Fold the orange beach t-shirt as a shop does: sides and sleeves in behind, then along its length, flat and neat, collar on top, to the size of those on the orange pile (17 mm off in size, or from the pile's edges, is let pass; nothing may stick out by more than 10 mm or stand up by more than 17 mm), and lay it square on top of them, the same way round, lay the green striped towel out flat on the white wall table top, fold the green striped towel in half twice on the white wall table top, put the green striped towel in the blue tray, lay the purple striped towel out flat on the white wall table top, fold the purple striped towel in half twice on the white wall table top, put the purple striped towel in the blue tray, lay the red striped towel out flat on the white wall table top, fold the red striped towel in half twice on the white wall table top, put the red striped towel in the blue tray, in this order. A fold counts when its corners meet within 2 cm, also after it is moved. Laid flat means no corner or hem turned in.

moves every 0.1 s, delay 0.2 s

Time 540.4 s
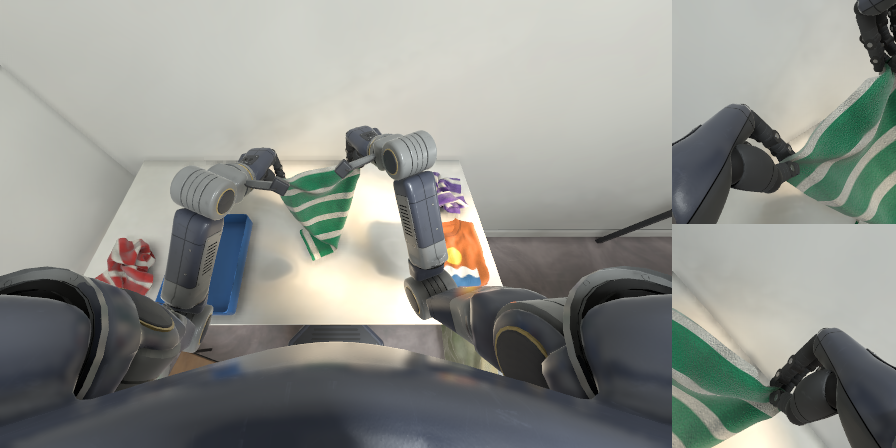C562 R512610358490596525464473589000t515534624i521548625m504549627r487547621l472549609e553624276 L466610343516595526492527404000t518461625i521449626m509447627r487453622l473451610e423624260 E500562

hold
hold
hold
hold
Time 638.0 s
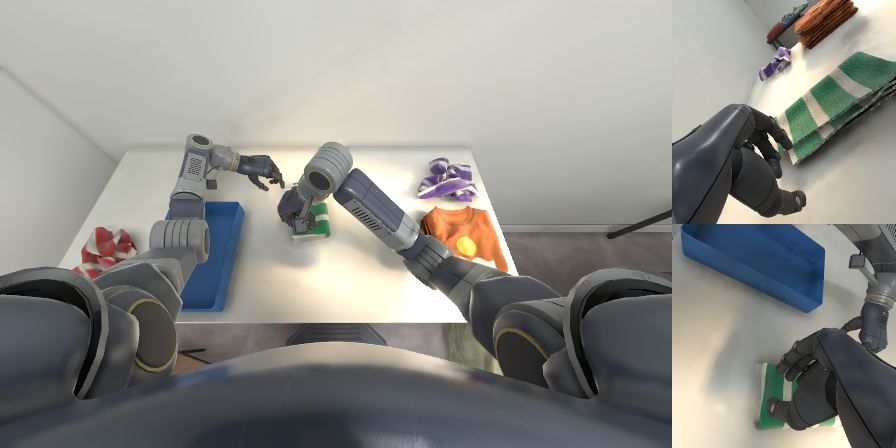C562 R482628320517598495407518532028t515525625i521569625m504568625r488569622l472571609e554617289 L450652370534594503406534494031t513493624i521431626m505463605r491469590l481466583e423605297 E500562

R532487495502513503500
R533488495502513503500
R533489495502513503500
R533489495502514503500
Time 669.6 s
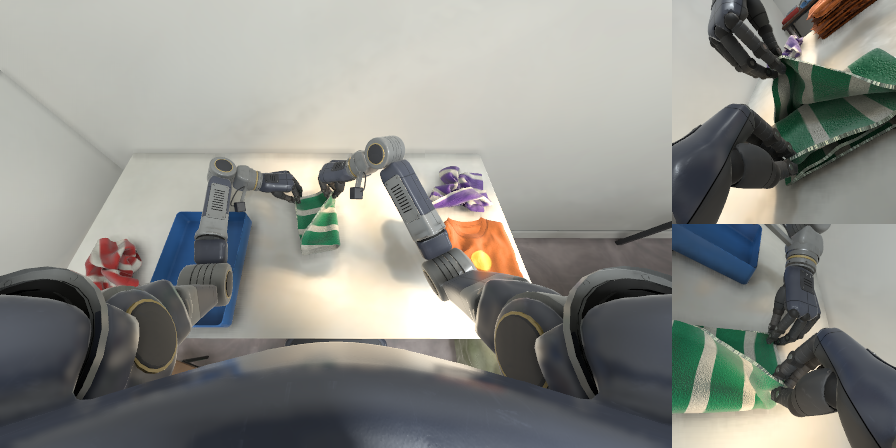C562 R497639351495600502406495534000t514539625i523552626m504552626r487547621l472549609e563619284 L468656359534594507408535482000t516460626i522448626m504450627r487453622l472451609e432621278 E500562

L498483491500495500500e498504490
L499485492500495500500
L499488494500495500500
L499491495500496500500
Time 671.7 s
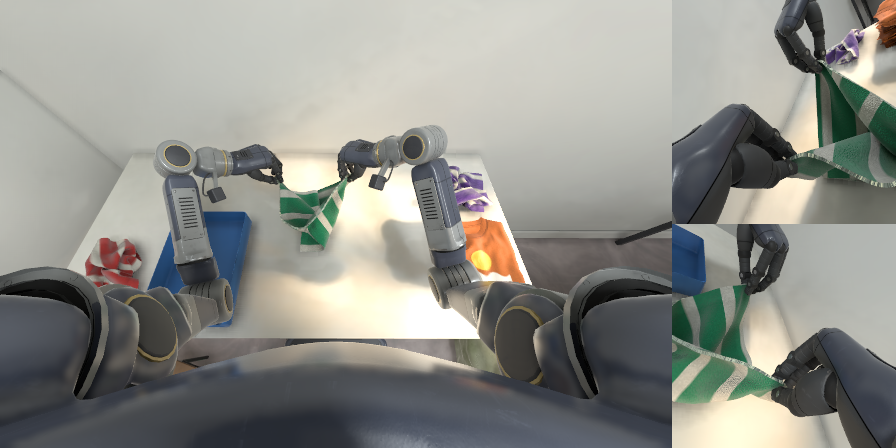C562 R509618352484598512420480557000t514539625i523552626m504552627r487547621l472549609e565621280 L460620353529594519421534449000t516459625i522448626m504450627r487453622l472451609e432624270 E500562

R518474506503510504500 L496471506502489499500
R519475508504511504500 L496471509502488498500
R519476510504511504500 L496472511502488497500
R519476511504511504500 L497474511503488498500
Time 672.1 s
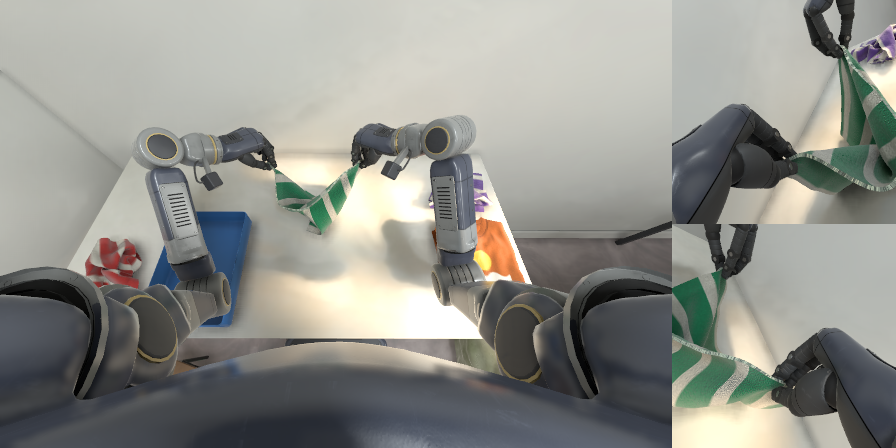C562 R517607356480596520432472567000t513539625i523552626m504552627r487547621l472549609e567621281 L458608355526593525432537437000t516459625i522448626m504450627r487453622l472451609e431623273 E500562

R519477511504510503500 L498475512503488498500
R520479511505510503500 L498477512503488498500
R521480511505511503500m501492496 L498478512503489498500
R521480512504511503500 L499479512503489498500
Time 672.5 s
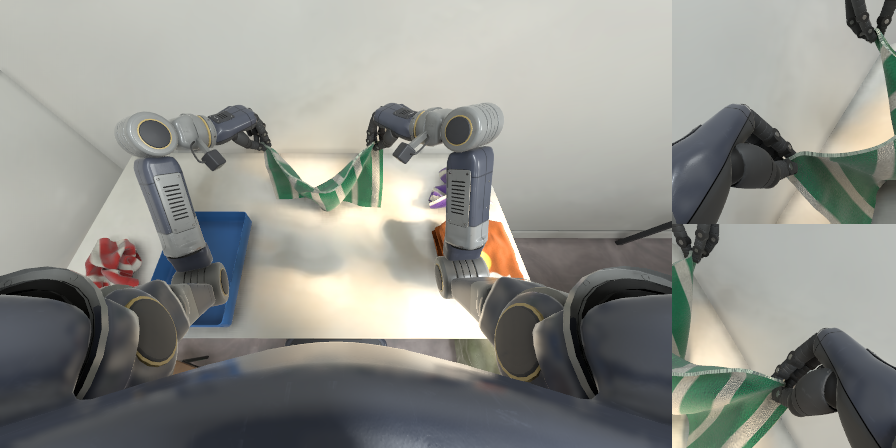C562 R526597361479593529445464575000t513539625i523552626m504553627r487547621l472549609e568619283 L456597361524591533446541427000t516459625i522448626m504450627r487453622l472451609e430620278 E500562

R521479514505511502500 L499480514503489498500
R522481515505511502500 L499481515503489499500
R522483516505511502500 L499483516503489499500
R522485517505511502500 L500485517503489499500
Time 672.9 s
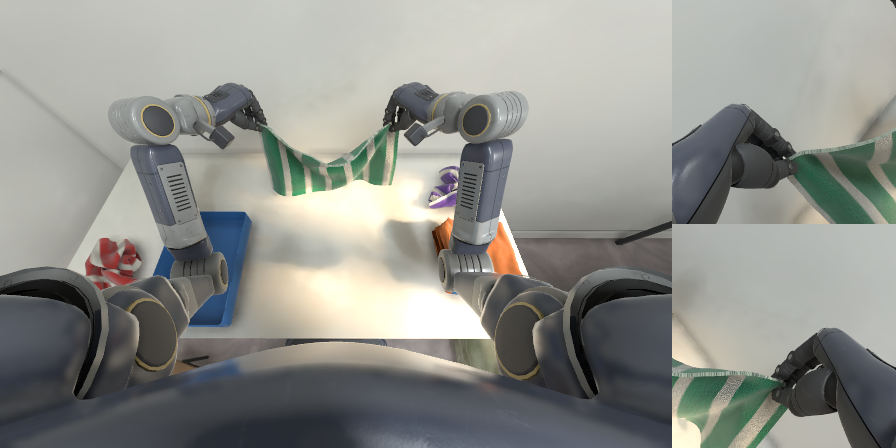C562 R535588368481590539460457581000t513539625i523552626m504553627r487547621l472549609e570617286 L455588368521589541460546421000t516459625i522448626m504450627r487453622l472451609e430618283 E500562

R520489518504511501500 L500490519503489499500
R518495520504511501500 L500495520503489499500
R516500521504511501500i497489496e502499501 L500499520503489499500
R513503520503510501500 L499503521503490500500
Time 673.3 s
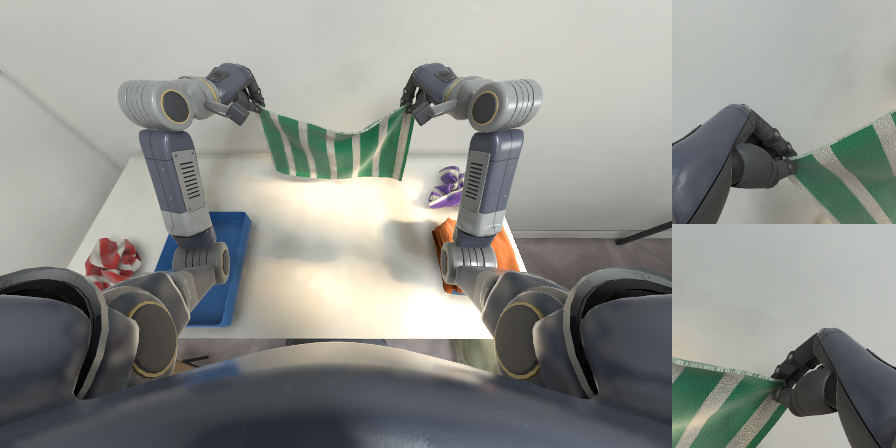C562 R544583376486587547475451583000t513539625i523552626m504553627r487547621l472549609e571615289 L455582377515587547474549417000t516459625i522448626m504450627r487453622l472451609e430615288 E500562

R510504518502508500500 L500504518503492500500
R507504514502506500500 L500504514502494500500
R504503508501504500500 L500504508501496500500
L499501502
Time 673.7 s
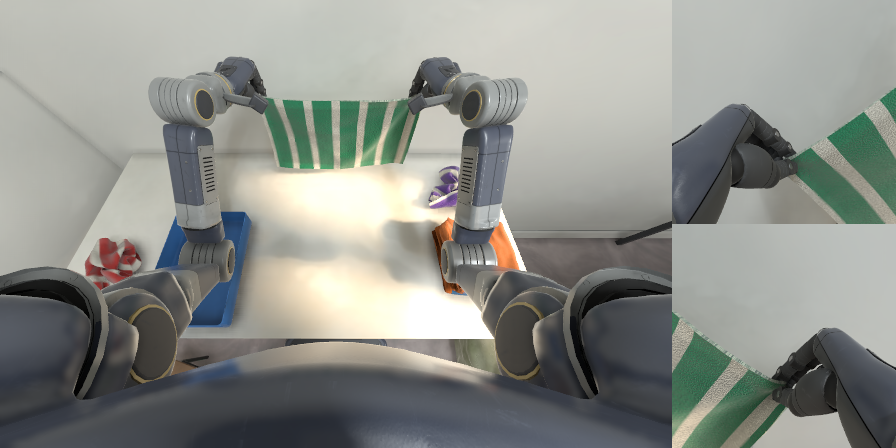C562 R550584385491585552486448584000t513539625i521552626m504553627r487547621l472549609e571614290 L455584386509585552486553416000t516459625i522448626m504450627r487453622l472451609e433614290 E500562

hold
hold
hold
hold
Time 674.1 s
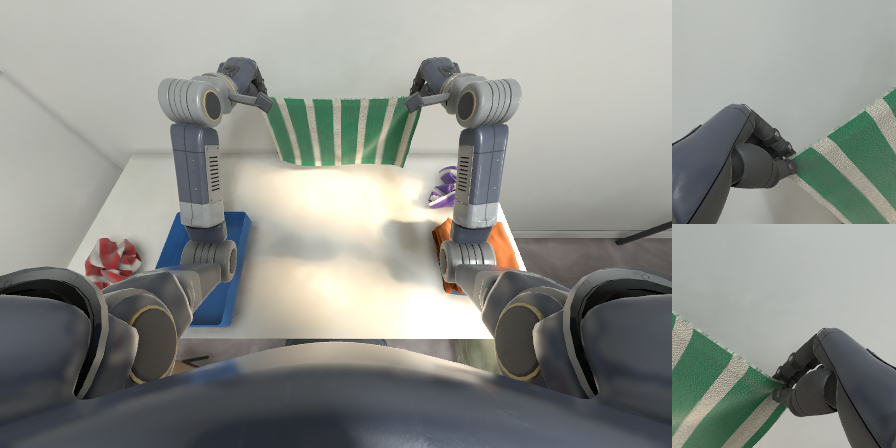C562 R551585387493585552488447584000t513539625i521552626m504553627r487547621l472549609e571614290 L455585387507585552488553416000t516459625i522448626m504450627r487453622l472451609e434614290 E500562

hold
L499499500
hold
L499499499
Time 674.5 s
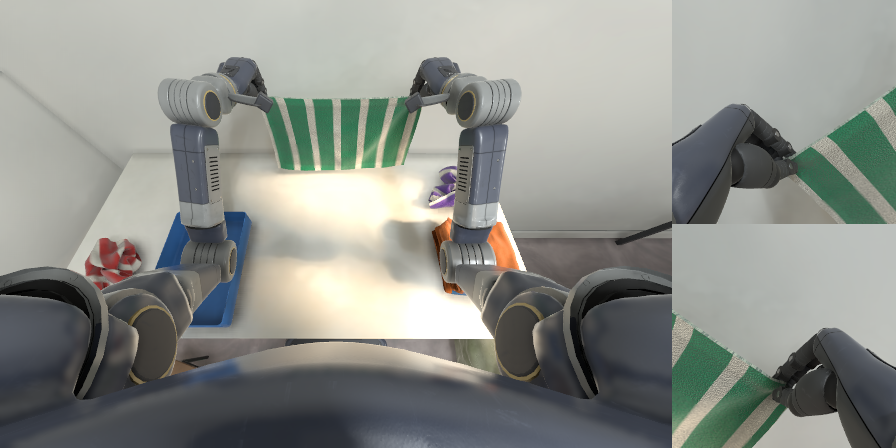C562 R551585387493585552488447584000t513539625i521552626m504553627r487547621l472549609e571614290 L454585387507585552488553416000t516459625i522448626m504450627r487453622l472451609e434614290 E500562

hold
hold
hold
hold
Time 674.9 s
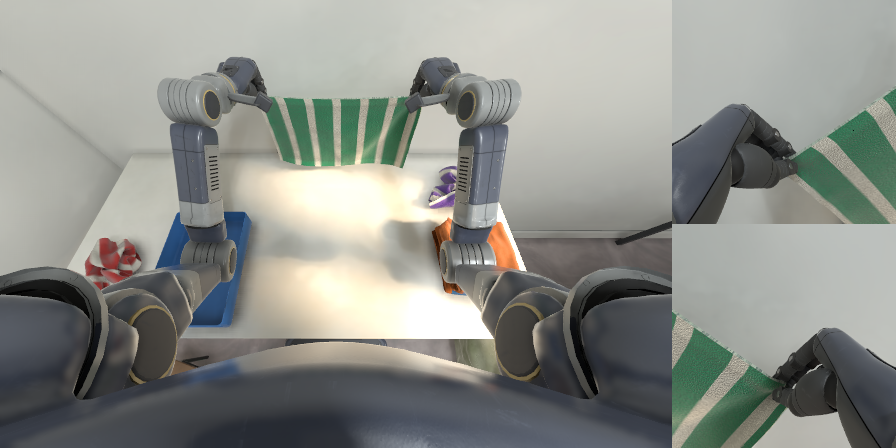C562 R550585387493585552488447584000t513539625i521552626m504553627r487547621l472549609e570614290 L454585388507585552488553416000t516459625i522448626m504450627r487453622l472451609e434614290 E500562

hold
hold
hold
hold
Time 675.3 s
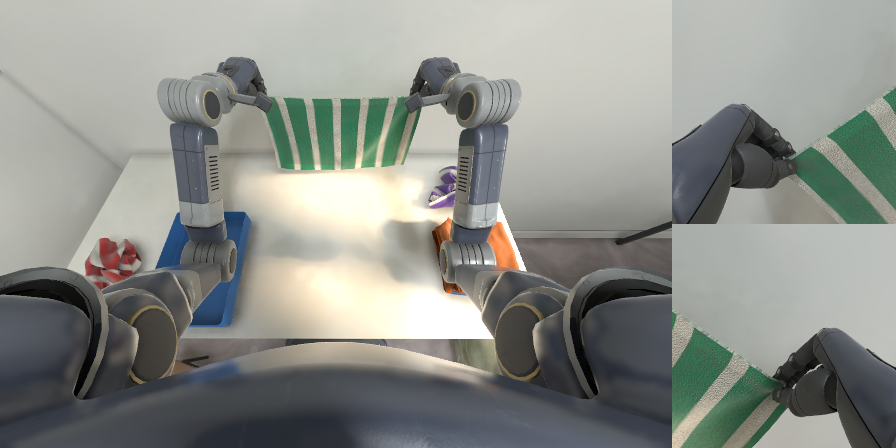C562 R551585387493585552488447584000t513539625i521552626m504553627r487547621l472549609e571614290 L454585388507585552488553416000t516459625i522448626m504450627r487453622l472451609e434614290 E500562

hold
hold
hold
hold
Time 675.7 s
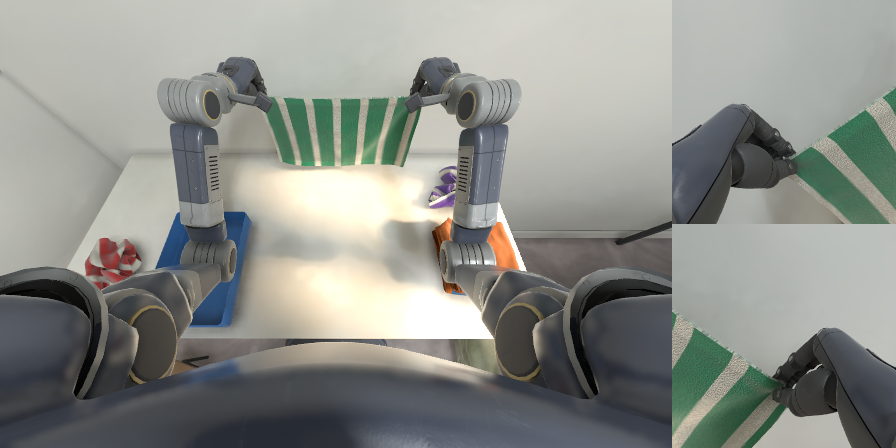C562 R551585387493585552488447584000t513539625i521552626m504553627r487547621l472549609e571614290 L454585388507585552488553416000t516459625i522448626m504451627r487453622l472451609e434614290 E500562

hold
hold
hold
hold
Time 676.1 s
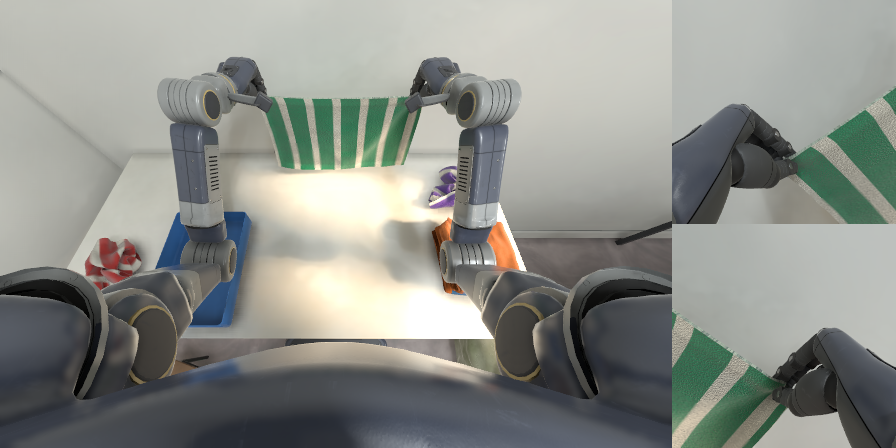C562 R551585387493585552488447584000t513539625i521552626m504553627r487547621l472549609e571614290 L454585388507585552488553416000t516459625i522448626m504450627r487453622l472451609e434614290 E500562

hold
hold
hold
hold
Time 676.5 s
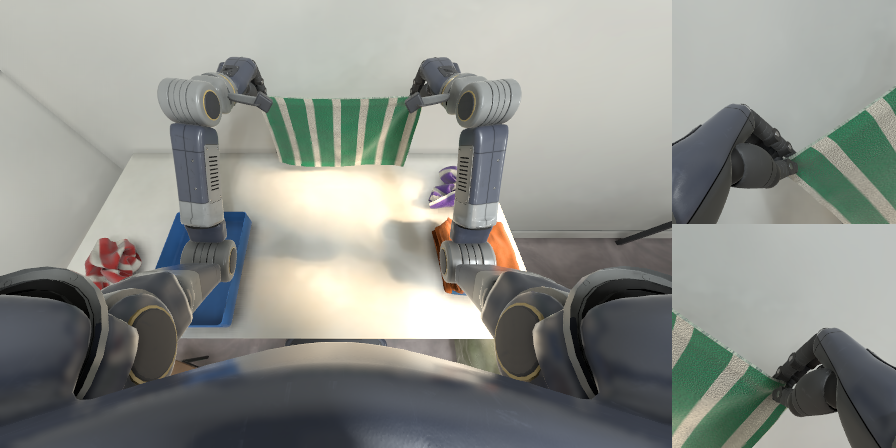C562 R551585387493585552488447584000t513539625i521552626m504553627r487547621l472549609e571614290 L454585388507585552488553416000t516459625i522448626m504450627r487453622l472451609e434614290 E500562

hold
hold
hold
hold
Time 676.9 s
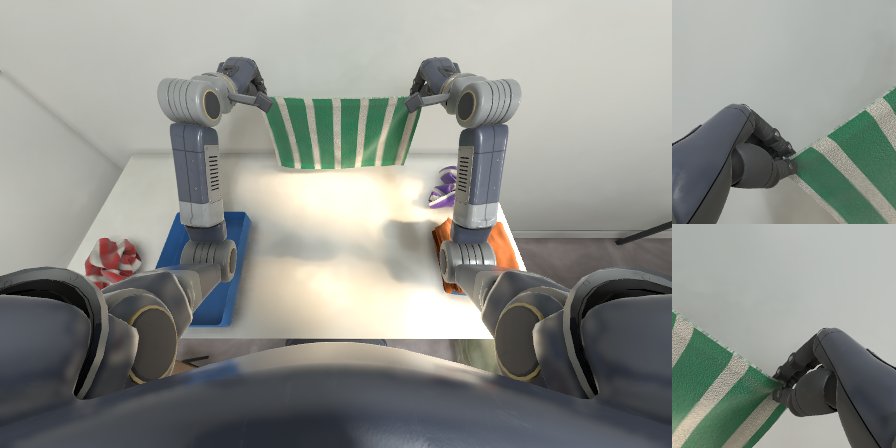C562 R551585387493585552488447584000t513539625i521552626m504553627r487547621l472549609e571614290 L454585388507585552488553416000t516459625i522448626m504450627r487453622l472451609e434614290 E500562

hold
hold
hold
hold
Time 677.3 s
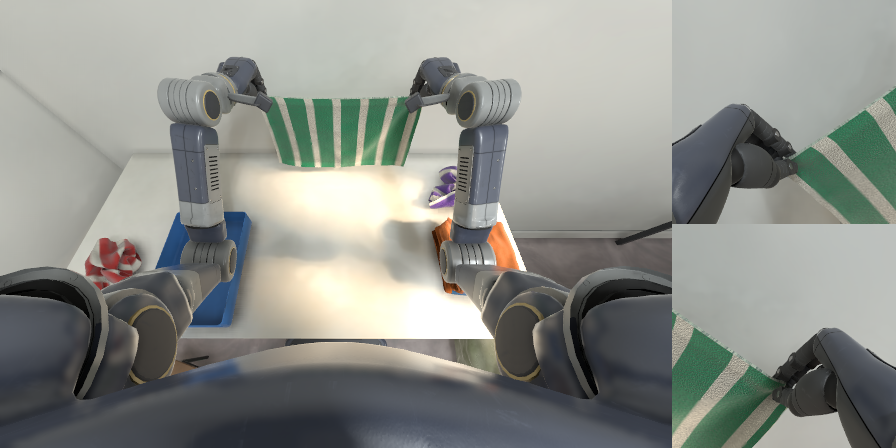C562 R551585387493585552488447584000t513539625i521552626m504553627r487547621l472549609e571614290 L454585388507585552488553416000t516459625i522448626m504451627r487453622l472451609e434614290 E500562

hold
hold
hold
hold
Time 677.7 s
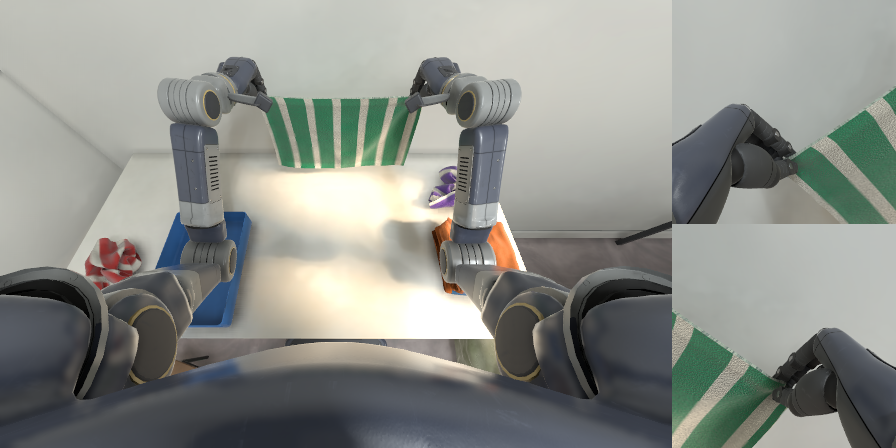C562 R551585387493585552488447584000t513539625i521552626m504553627r487547621l472549609e571614290 L454585388507585552488553416000t516459625i522448626m504451627r487453622l472451609e434614290 E500562

hold
hold
hold
hold
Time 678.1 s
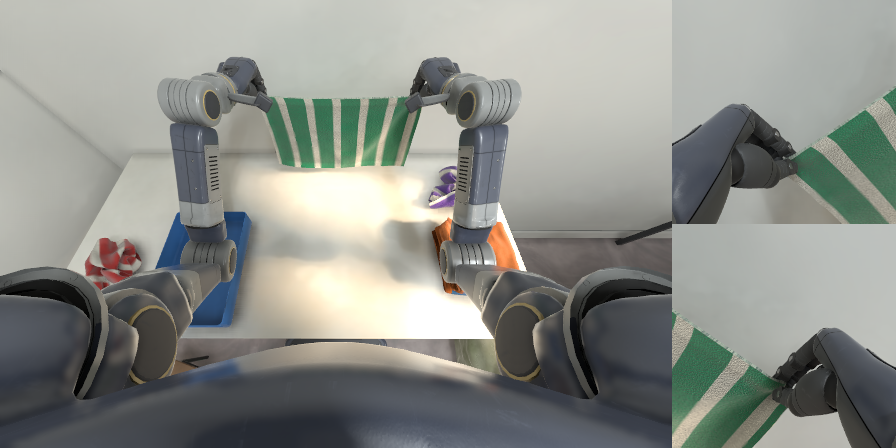C562 R551585387493585552488447584000t513539625i521552626m504553627r487547621l472549609e571614290 L454585388507585552488553416000t516459625i522448626m504451627r487453622l472451609e434614290 E500562

hold
hold
hold
hold
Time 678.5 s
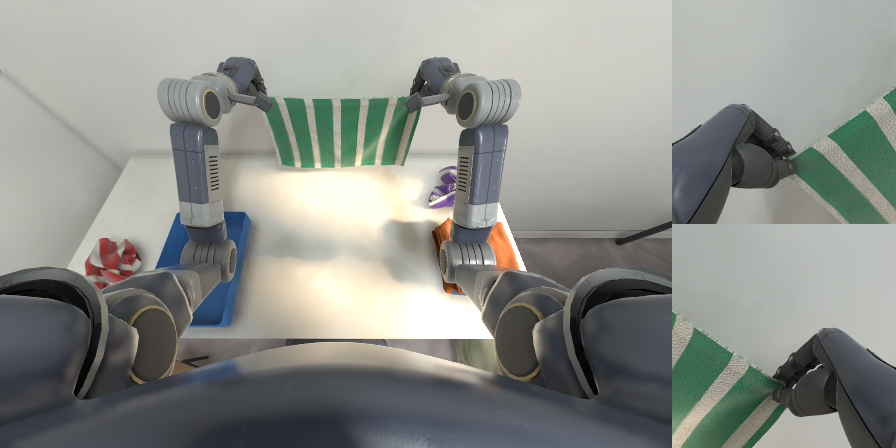C562 R551585387493585552488447584000t513539625i521552626m504553627r487547621l472549609e571614290 L454585388507585552488553416000t516459625i522448626m504450627r487453622l472451609e434614290 E500562

hold
hold
hold
hold
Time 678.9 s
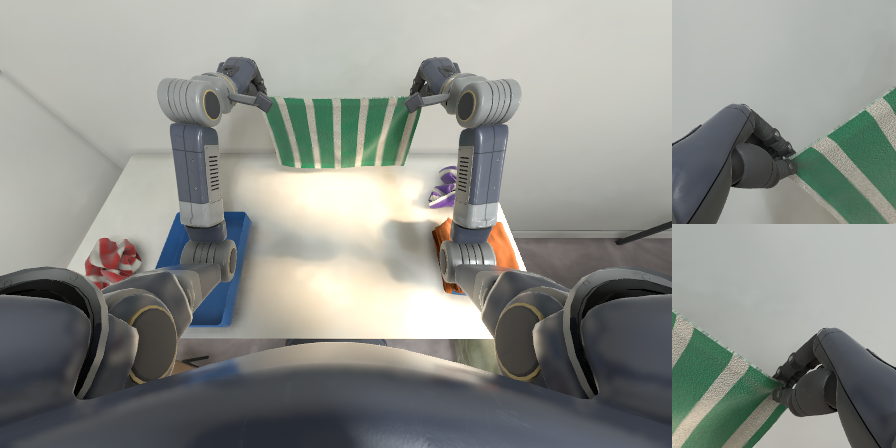C562 R551585387493585552488447584000t513539625i521552626m504553627r487547621l472549609e571614290 L454585388507585552488553416000t516459625i522448626m504450627r487453622l472451609e434614290 E500562

hold
hold
hold
hold
hold
